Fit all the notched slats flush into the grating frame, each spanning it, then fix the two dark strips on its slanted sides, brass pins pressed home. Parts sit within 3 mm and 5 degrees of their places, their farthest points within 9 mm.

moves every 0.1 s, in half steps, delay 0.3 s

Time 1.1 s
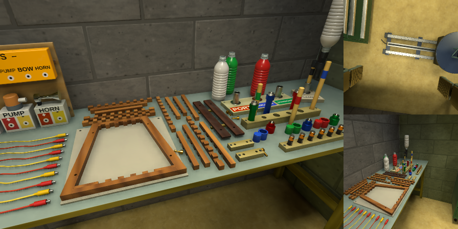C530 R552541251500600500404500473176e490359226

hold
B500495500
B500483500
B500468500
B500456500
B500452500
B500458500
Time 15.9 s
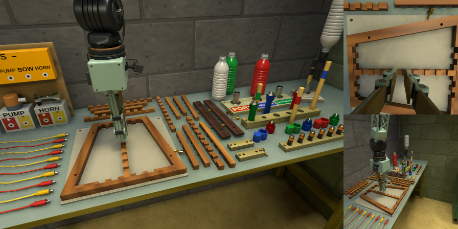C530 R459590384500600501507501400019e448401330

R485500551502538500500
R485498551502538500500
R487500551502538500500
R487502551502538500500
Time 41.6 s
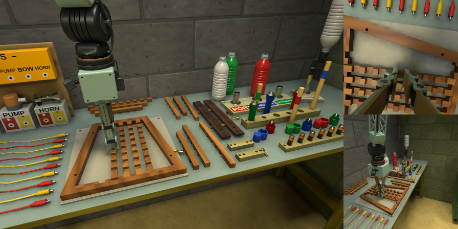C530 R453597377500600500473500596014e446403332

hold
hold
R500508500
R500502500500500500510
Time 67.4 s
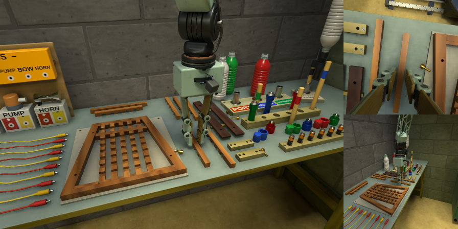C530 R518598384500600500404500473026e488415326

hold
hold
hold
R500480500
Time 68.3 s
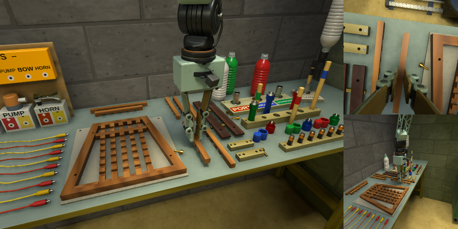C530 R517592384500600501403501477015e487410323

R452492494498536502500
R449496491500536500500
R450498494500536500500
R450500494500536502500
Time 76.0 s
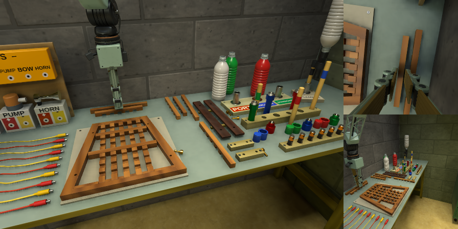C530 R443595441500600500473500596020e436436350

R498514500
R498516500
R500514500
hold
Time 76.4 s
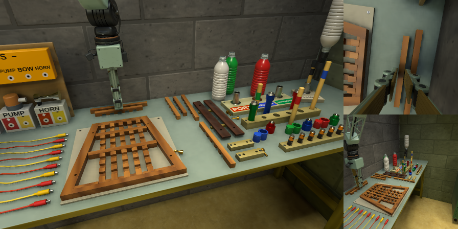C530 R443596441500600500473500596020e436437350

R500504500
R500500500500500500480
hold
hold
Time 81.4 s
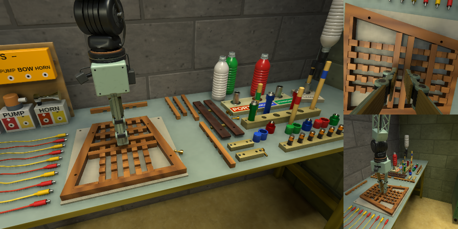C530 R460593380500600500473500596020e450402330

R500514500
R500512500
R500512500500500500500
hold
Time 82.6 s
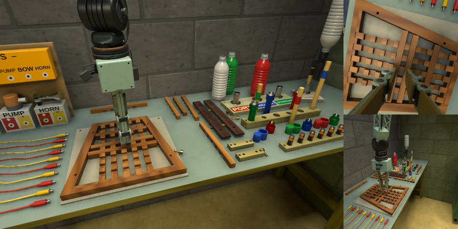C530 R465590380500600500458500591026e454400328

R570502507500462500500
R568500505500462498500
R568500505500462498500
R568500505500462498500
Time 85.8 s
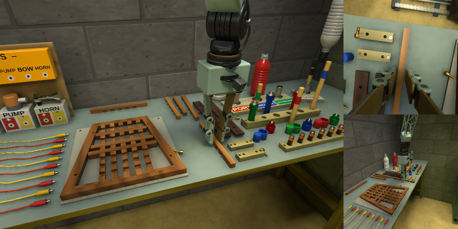C530 R535598386500600500404500473026e498420323

hold
hold
hold
hold
hold
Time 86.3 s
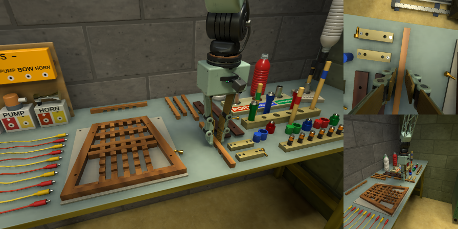C530 R535598386500600500404500473021e498420323

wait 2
R500482500
R500462500500498500500
R492446497500488500500
R483446494498478500500
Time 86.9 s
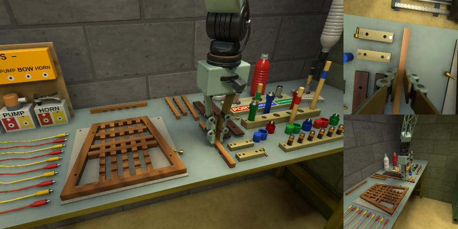C530 R535598386500600500404500473015e498419323

R465458488498470500500
R450474482498466502500
R440490478498464502500
R436496478498462502500
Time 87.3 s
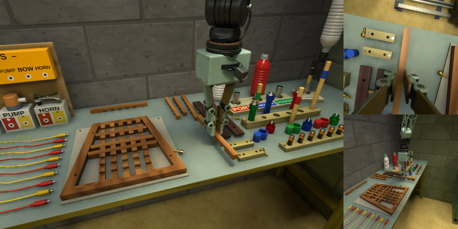C530 R532588384501600501407501463015e494410319

R438500478500462502500
R438502478500464502500
R438500478498464502500
R438498478498464502500
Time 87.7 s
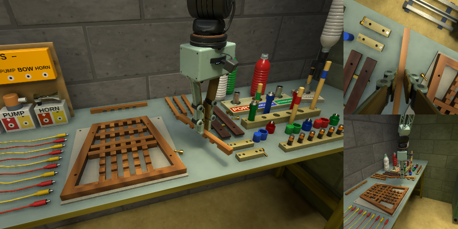C530 R521585381501600501419501442015e489405319

R438500478498464502500
R439500476498464502500
R441500476498464502500
R440498478500464502500
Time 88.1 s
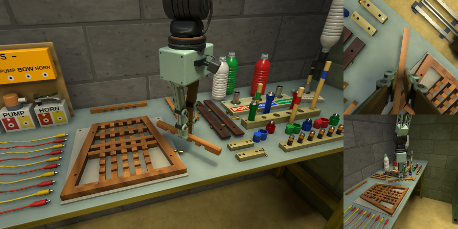C530 R508586376501600501438501422015e481400319

R438500478500464502500
R438500478498462502500
R438500478498462502500
R438498478498464502500
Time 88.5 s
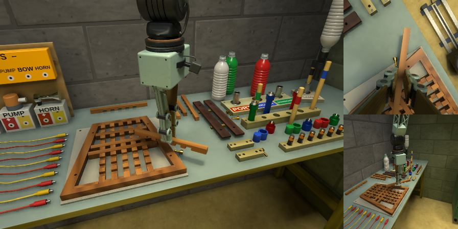C530 R494585370501600501464501407015e472395320

R439500476498464502500
R439502476498464502500
R440504478500464502500
R442508479500464502500
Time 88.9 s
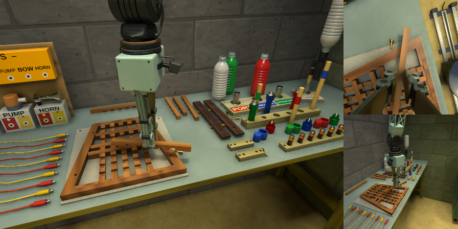C530 R481585366501600501491501400015e464392320

R456518484498468502500
R471528490498474502500
R487528494
R496518498500494502500
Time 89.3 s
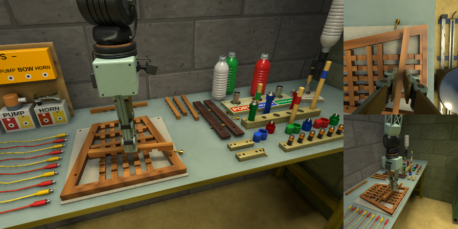C530 R468587361501600501518501402015e457392322

R500508500
hold
hold
hold
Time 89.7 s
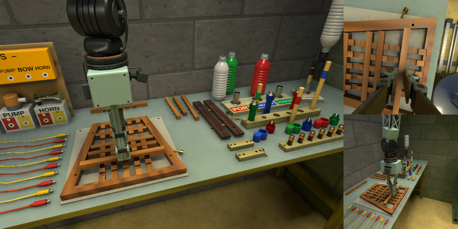C530 R466592360500600500527500404015e457395324

R500508500
R500518500502500500500
R500520500
R500514500
hold
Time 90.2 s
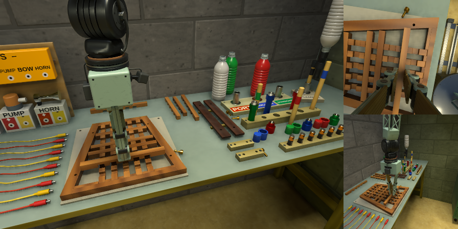C530 R466593360500600500527500404015e457396325

R500506500500500500510
R500504500500500500505
hold
hold
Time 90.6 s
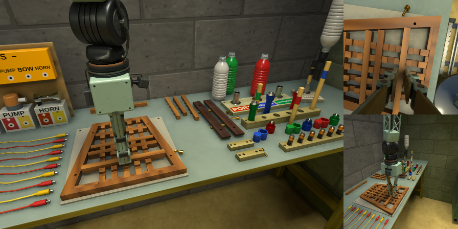C530 R466595360500600501527501404015e457397326

hold
hold
R500498500
R500490500
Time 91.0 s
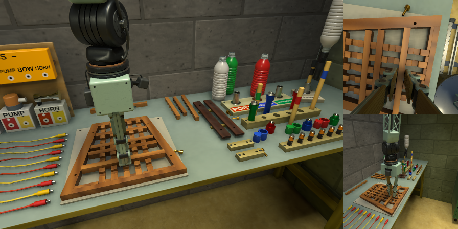C530 R466595360500600501527501404020e457398326

R500482502498500500500
R496486512
R495496524
R495506520
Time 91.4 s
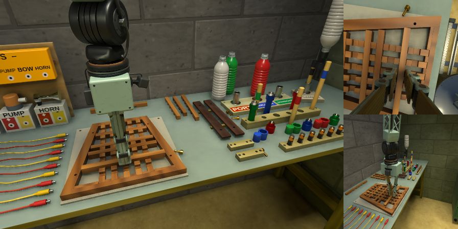C530 R466593360500600500527500404020e457396325

R499512510
R500514500
R500514500
R500516500
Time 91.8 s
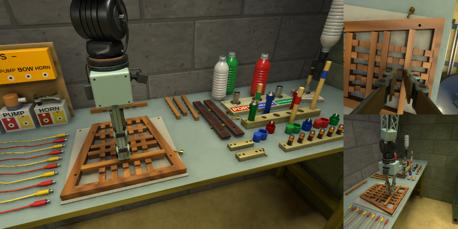C530 R465594363500600499527500404020e456397326

R500514500
R500512502
hold
hold
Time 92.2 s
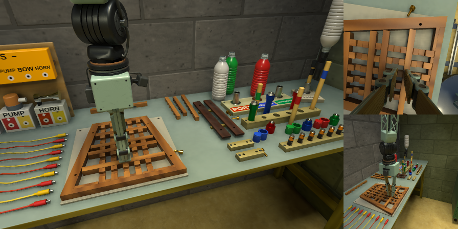C530 R465595363500600499527499404020e456399327

R502492502502506500500
R505472511502512500504
R514462532502524500500
R523468555502534500500
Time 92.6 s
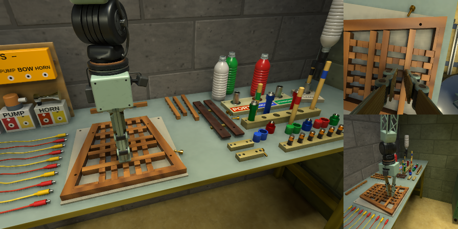C530 R465595364500600499526499403020e456399327

R529486572500538500500
R533494577500538500500
R532500579500538500500
R533502577502538500500
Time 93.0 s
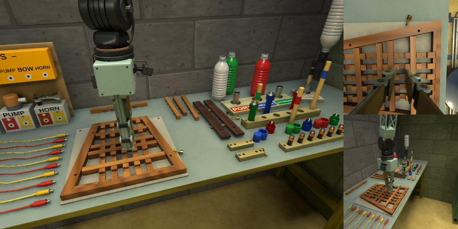C530 R469589374500600500504500400024e457397326

R533500577504538499500
R533500577504538499500
R530500578504538499500
R531502576502538498500
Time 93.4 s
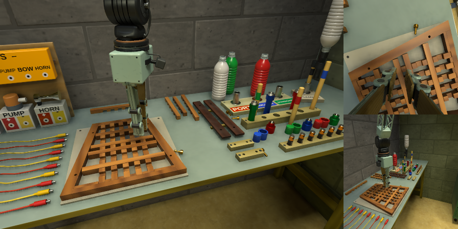C530 R475589388499600499480498402024e459403329

R532502579502538498500
R533500577504538499500
R533500577504538499500
R533500577504538499500
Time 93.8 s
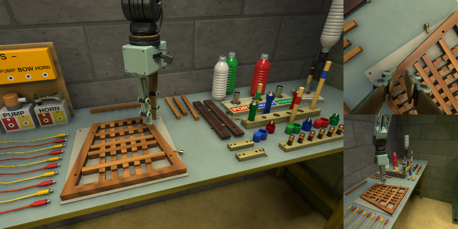C530 R482589406499600498450498414024e462414335

R533502577504538499500
R533502577504538499500
R533502577504538499500
R532504579504538499500
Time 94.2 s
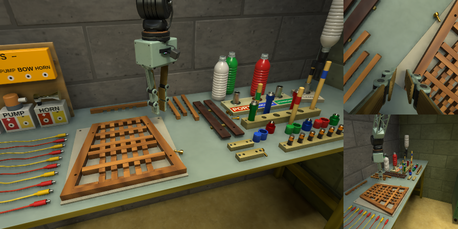C530 R488589421499600498430498429024e465422338

R531506576504536499500
R529510572504536497500
R523522557504532497500
R515532538504524499500
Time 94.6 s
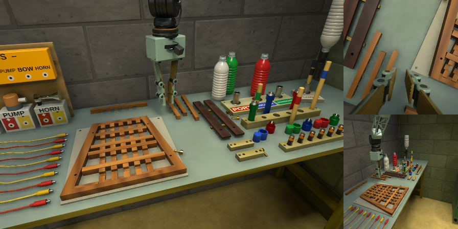C530 R496589439499600498411498454024e468441345

R508530519504514499500
R501520506
R498508500
hold
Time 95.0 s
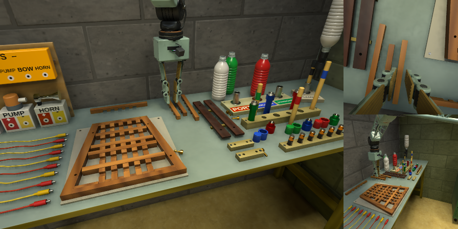C530 R500594448499600498404499471024e470455348

R500500500
hold
R500502500
R500508500
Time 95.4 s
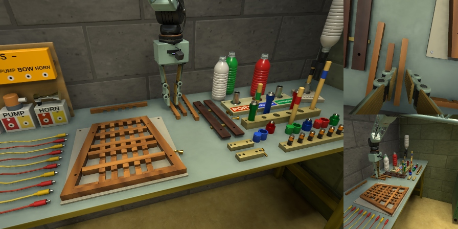C530 R499595448500600500404500472024e469454348

R498514500
R498516500
R500512500
R500506500
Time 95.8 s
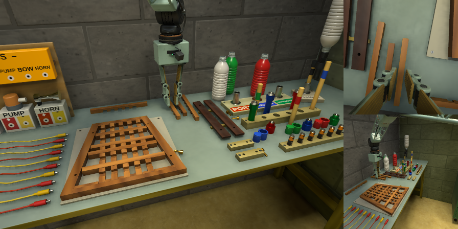C530 R499596448500600500404500471024e469455349

hold
R500500500500500500476
hold
hold
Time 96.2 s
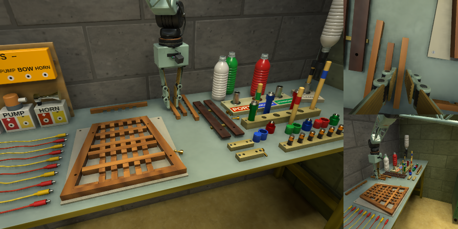C530 R499598448500600500404500471024e469456349

hold
hold
hold
hold
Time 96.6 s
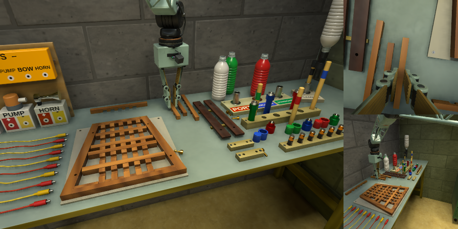C530 R499598448500600500404500471015e469456349

hold
R500480500
R498460498500498500500
R493442491500486500500
R486446482500474500500
R474460466498466500500
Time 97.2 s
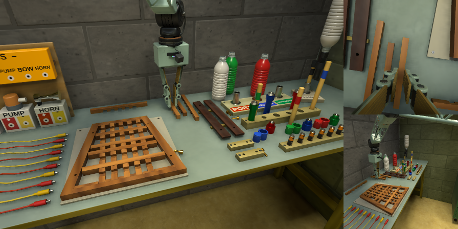C530 R499594448500600500404500471015e469453348

R466476453498462500500
R460492447498460502500
R461496445496462501500
R461498445496462501500
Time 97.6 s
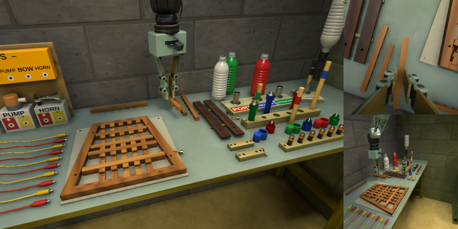C530 R495586442500600501412501453015e467441345

R458500446496460501500
R458500446498460502500
R458500446498462500500
R459500444496462499500
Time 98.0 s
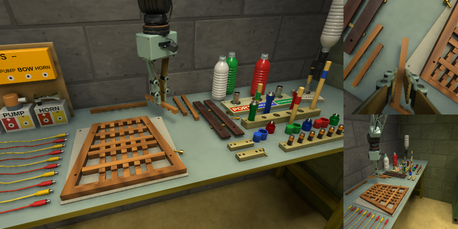C530 R486585429500600501432501427015e462425341

R460498447496462501500
R460500447496460501500
R461498445498460502500
R459500444498462502500
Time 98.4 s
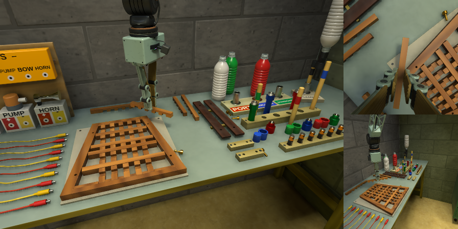C530 R478585419501600502452502412015e458418338

R458500446498462502500
R460500447496462499500
R460500447496462499500
R460502447496460501500
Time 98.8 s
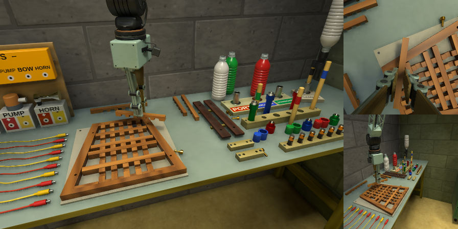C530 R468586406500600502484502401015e453408334

R460508449498460502500
R469516458498466502500
R477526471498472502500
R490530485496482501500
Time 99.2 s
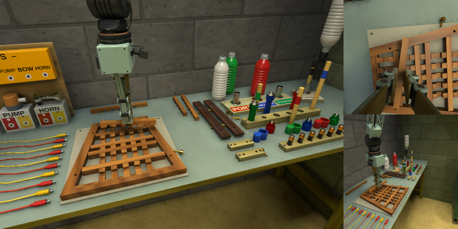C530 R461586396500600501509501400015e449403332

R497520496
R500508500500498500500
R500502500
hold
